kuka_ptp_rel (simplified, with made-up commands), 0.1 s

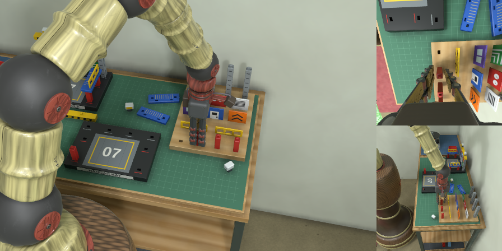R joints 26 23 37 90 1 29 -116, 535 -241 77, 0 0 -100, 100 -3 0, 30. Torso joints 289. Base. Camera -283 -338 1094, 64 10 -76, 16 -99 1

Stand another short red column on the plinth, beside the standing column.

GRIP(6.9)
